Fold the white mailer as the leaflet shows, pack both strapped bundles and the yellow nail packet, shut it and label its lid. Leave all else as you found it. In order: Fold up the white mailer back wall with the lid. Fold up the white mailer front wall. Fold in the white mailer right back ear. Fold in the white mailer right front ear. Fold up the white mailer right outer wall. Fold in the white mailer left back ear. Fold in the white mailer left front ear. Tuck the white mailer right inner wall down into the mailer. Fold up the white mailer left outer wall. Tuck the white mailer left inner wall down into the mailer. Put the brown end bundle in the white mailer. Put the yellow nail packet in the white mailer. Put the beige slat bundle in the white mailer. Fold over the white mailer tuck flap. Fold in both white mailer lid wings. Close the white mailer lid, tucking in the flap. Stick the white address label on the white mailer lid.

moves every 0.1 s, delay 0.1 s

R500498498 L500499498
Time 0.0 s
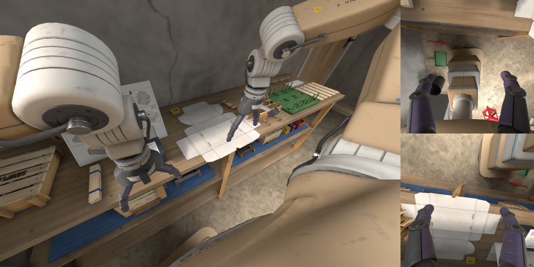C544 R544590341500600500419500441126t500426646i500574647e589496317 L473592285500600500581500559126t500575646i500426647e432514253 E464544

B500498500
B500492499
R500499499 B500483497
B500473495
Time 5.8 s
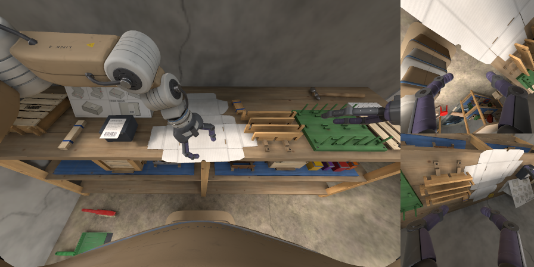C552 R602572321449562560416449481057t500457646i500531647e644522221 L505601310544590503561468573058t500543646i500468647e421529301 E500552

R509485541521508519500t500511500i500488500 L487512528493465483500t500489500i500512500
R512488544519510517500t500512500i500488500 L487511530493465484500t500488500i500512500
R514490547516512515500t500512500i500488500 L487509531493465484500t500488500i500513500
R514493548513512513500t500512500i500495500 L487507531493466485500t500488500i500506500
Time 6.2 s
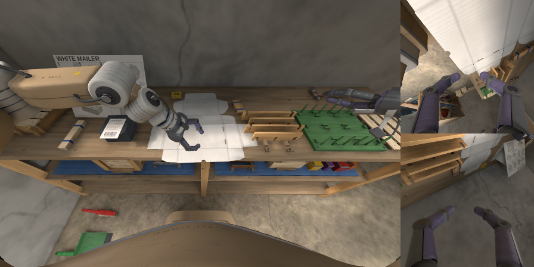C552 R606566339446531579427436475030t500471646i500517647e646532227 L501605323558579519511469595031t500529646i500482647e407542298 E500552

R511498548510513511500t500512500i500494500 L487507530493467486500t500487500i500506500
R507504547507512509500t500512500 L487506530493468487500t500487500i500504500
R500510546504511506500t500502500i500496499 L486506529493469487500t500498499i500505498
R493516543501510503500t500510496i500482493 L485505527493471488500t500490495i500518492
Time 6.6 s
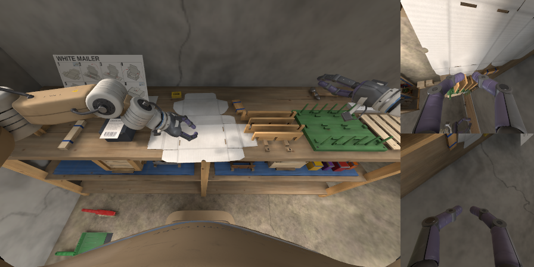C552 R610567357455516588432430478012t500484646i500512647e646541237 L496608335559572536467480592011t500516646i500488647e402550295 E500552

R486523541497509500500t500503499i500496499 L484504525493473489500t500496499i500505498
R481527540494508498500t500513495i500485492 L484503523493475490500t500486495i500516492
R477531539492507497500t500498502i500508503 L484502523493475490500t500483493i500520488
R475533537492506497500t500501500i500499500 L484503522494476491500t500502502i500492503
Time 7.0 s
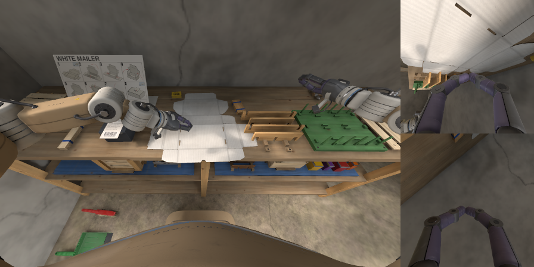C552 R603579376465522591430430490000t500490644i500503643e639556257 L489610347552568552430499572000t500509644i500498643e400557292 E500552

R472532533491506496500t500499501i500502501 L483503521494477492500t500503502i500491504
R469532528490505495500t500500501i500505502e472511541 L483504519493477492500t500503502i500491504
R464530520489504494500 L481504517493477492500
R461528513488503493500 L480505514494477493500t500500501i500499501
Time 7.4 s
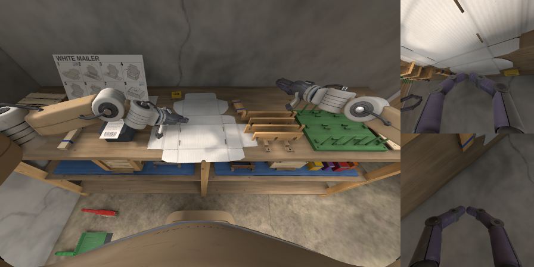C552 R593591388472534590426433502002t500489645i500507645e631561269 L483612354543568560413512549006t500512646i500490646e400559292 E500552

R455526505487502492500 L479505512494477495500
R452524499487501491500 L478506510494478496500
R449524495486501491500 L478506508494479496500e507500503
R447523493486501491500 L477507508494479495500
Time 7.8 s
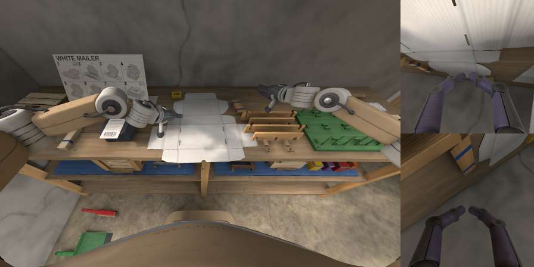C552 R575603390478552583419443514005t500488646i500510646e620562281 L474615360528570565404522518006t500512646i500489647e402561292 E500552

R446522492486500491500 L477506508494478495500
R446523491486500491500 L476507507493478496500
R449521492487500491500 L478506507494479496500
R452521492487500491500 L480506507494481496500
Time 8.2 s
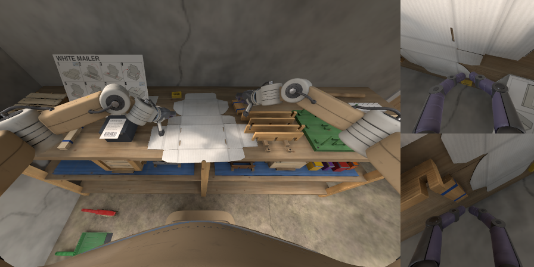C552 R553614387486569571413458524006t500488646i500510647e603563292 L465618363514575565405529486006t500512646i500489647e405562293 E500552

R462516494490500493500 L484504505495485497500
R473511495493500495500 L489502503496489498500
R488504496496500498500 L495500501
R496500497 L499499500500498500500
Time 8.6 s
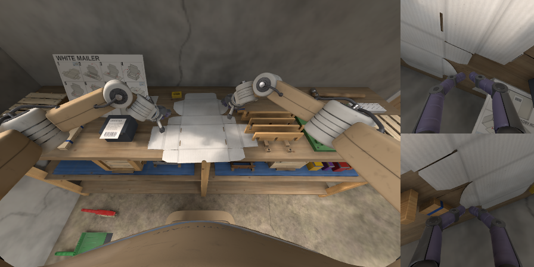C552 R539620385493578562409469528006t500488646i500510647e584561299 L459621366505579561411532466006t500512646i500489647e408562294 E500552

hold
hold
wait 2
R501498498 L501497498
R501497497 L501496498
